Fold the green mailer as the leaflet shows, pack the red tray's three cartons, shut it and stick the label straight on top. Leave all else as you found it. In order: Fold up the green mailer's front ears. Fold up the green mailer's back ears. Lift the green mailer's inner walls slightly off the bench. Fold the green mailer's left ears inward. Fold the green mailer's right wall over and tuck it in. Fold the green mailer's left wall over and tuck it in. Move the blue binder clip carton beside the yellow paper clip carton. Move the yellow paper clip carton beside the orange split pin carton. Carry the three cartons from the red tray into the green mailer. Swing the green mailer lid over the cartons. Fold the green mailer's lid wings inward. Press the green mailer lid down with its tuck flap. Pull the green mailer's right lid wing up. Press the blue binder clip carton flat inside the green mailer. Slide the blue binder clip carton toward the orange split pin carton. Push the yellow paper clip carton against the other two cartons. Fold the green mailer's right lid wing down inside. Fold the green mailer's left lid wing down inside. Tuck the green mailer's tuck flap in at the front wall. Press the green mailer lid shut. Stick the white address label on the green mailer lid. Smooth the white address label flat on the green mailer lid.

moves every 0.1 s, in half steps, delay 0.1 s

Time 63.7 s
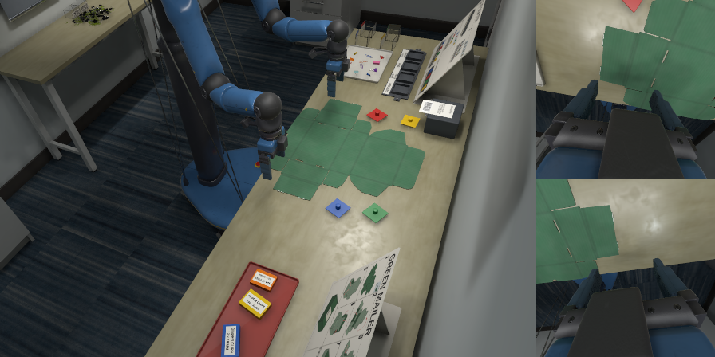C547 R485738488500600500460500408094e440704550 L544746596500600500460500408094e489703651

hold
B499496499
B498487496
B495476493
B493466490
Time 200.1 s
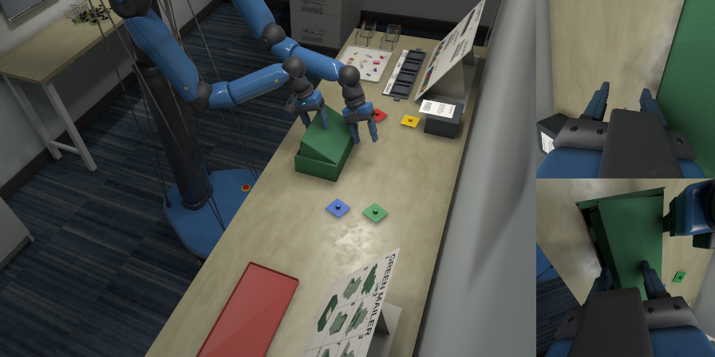C547 R523746540532594485585465460055e427708544 L564758532526588459418542538056e487694605

R506514502494498485500
R502518501491498482500
R497518503495500488508
R489518507507500516500
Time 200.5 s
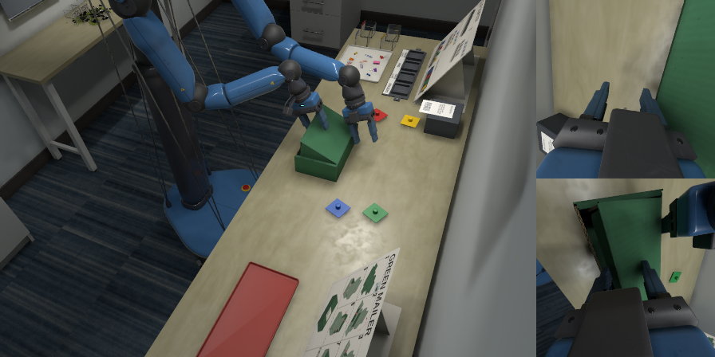C547 R523748540541589481581455463055e421710545 L564758532526588459418542538056e487694605

R481518510520500545500
R481518510523500548500
R484522507519498539500
R488522505513498529500
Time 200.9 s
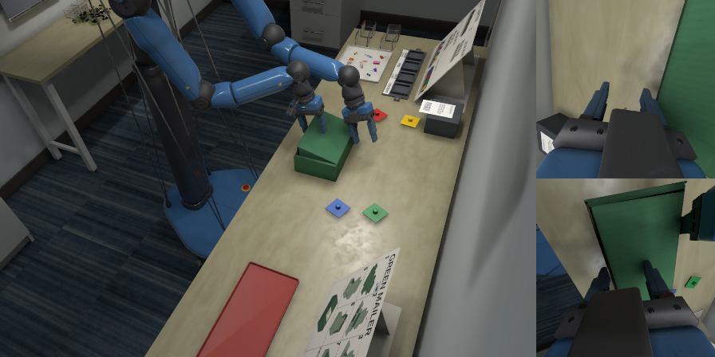C547 R520751542519598491589479459063e430706544 L564759532526588459418542539057e487694605

R489518504507500516500
R493514502504500508500
R496512502
hold
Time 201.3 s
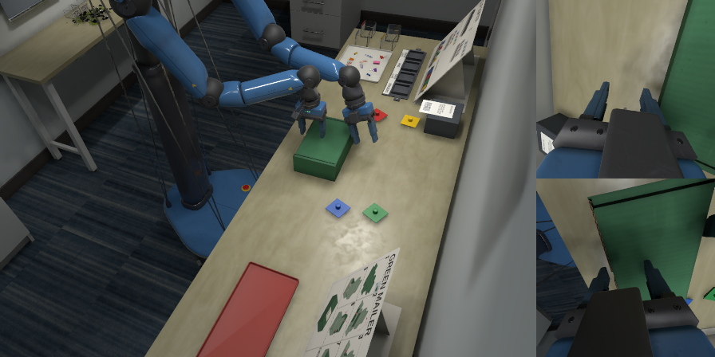C547 R519756543505600498591495459063e436704543 L564758532526588459418542539057e487694605

R500504500
hold
hold
R493470489501498498497 L523474516500500497500
R489438475501490493475 L547448534499498494494
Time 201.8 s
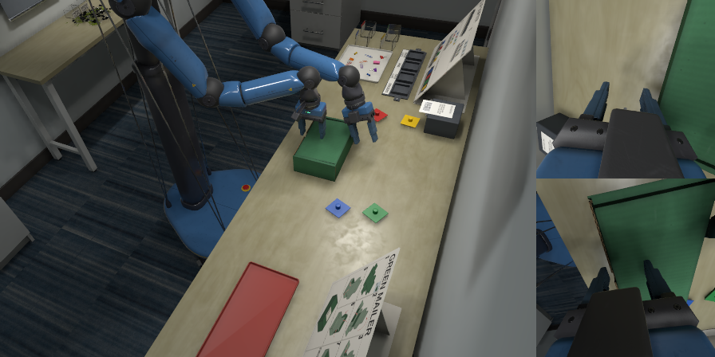C547 R518755543505600498591495459063e435704543 L565758532526588459418542539057e488694606

R504424454499474479500 L563442552497496485500
R520424436500458466460 L569446565496494473487
R526424428500448459460 L571448572497490469500
R529424428500448459460 L573446571496490468494
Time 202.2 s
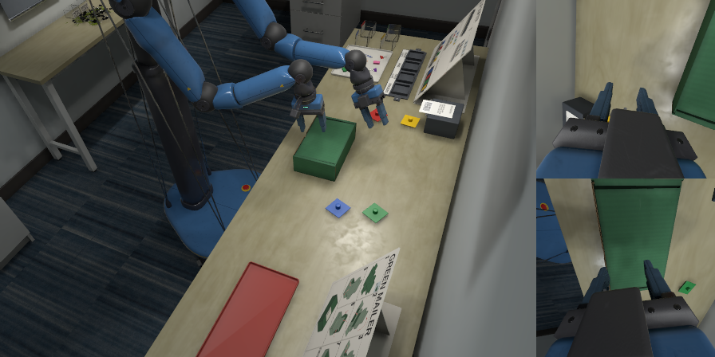C547 R520739531524597502595477482063e430706538 L579745545540582459424555535044e488697613

R528426429500448459500 L575448570496492468500
R528426429499448457460 L575448570496490468496
R528424429499448457460 L575448573496490468500
R524428437499452460500 L574446574496490468500
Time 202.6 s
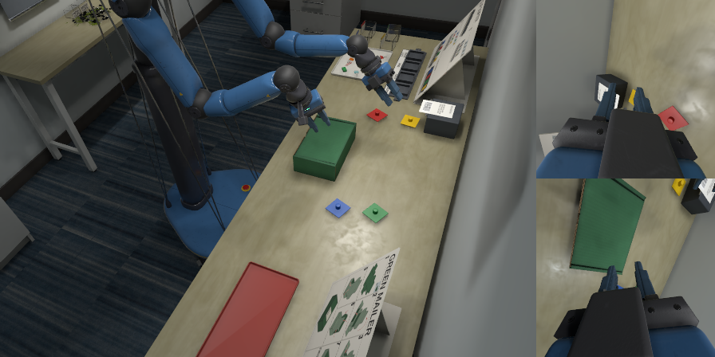C547 R526724517547587515586451514026e429706532 L593735559559570460435571528034e487699618

R513456462499470476500 L572446573496490468500
R503486490499490492500 L564450566497492469500
L540468543498494480500
L513488516
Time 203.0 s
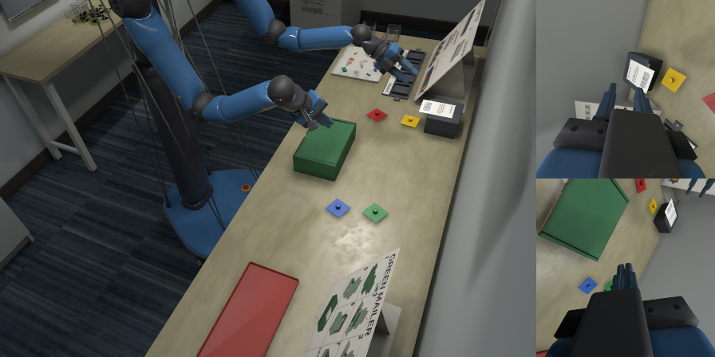C547 R529714508558577528569436533000e431704525 L609723574576552462452585522034e489699623

hold
hold
hold
hold
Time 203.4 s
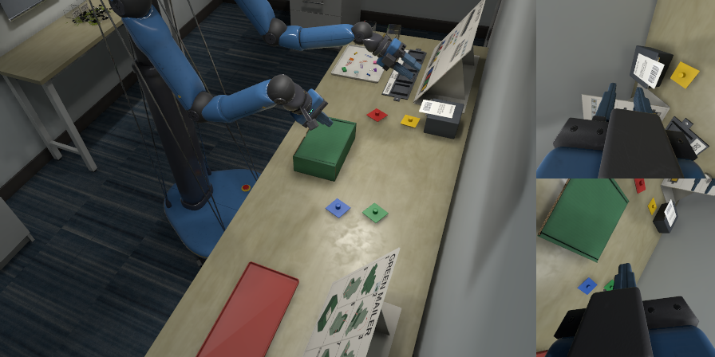C547 R529714509558577527569436533000e431704525 L611722576578550463455587521034e489699624

hold
hold
hold
hold
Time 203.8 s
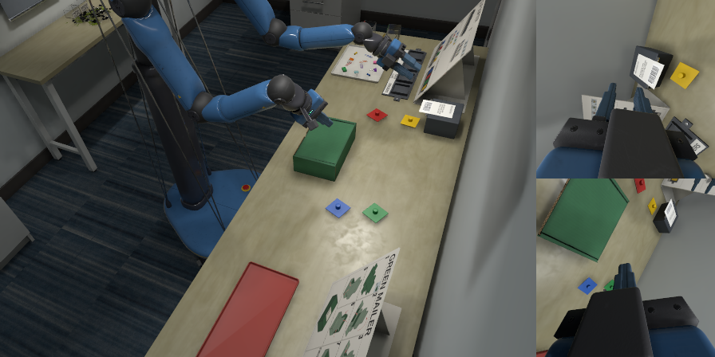C547 R529714509558577527569436533000e431704525 L611722576578550463455587521034e489699624

R498508499e500506500 L500508500e500506500
R500522500e500520500 L500522500e500520500
R500536500e500534500 L500536500e500534500
R500546500e499542502 L500546500e500540500
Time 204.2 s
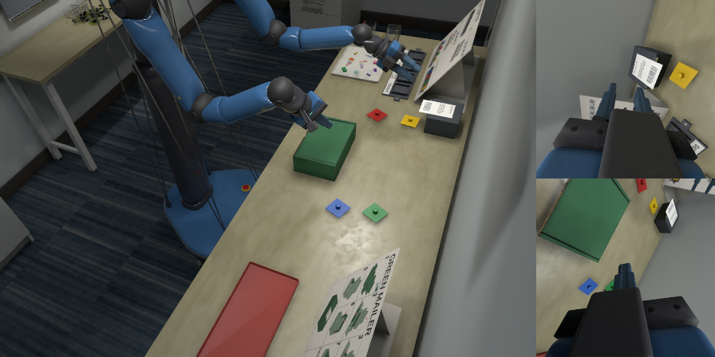C547 R529717509558577527569436533000e430706525 L611724576578550463455587521034e489701624

R500548500e497542500 L500548500e500542500
R500544500e500540500 L500544500e500540500
R500540500e500540500 L500540500e500540500
R500540500e500540500 L500538500e500540500
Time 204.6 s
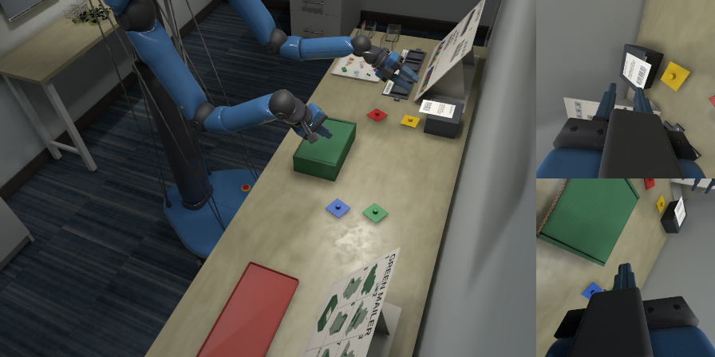C547 R529729508558577527569436533000e430718525 L611736576578550463455587521034e489712624

R500536500e501540498 L499536502e500540500
R500536500e501540498 L499538502e500540500
R500538500e500540500 L500540500e500540500
R499536502e501540498 L498536499e500540500
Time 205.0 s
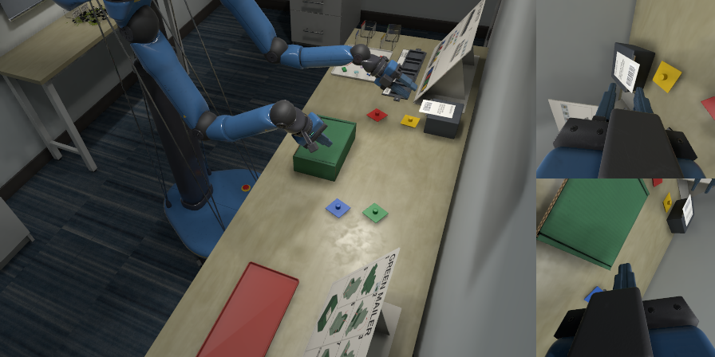C547 R529736508558577527569436533000e430724525 L611744576578550463455587521034e489719624

R499526502e504538498 L498524499e500540500
R500510500 L500510500
hold
hold
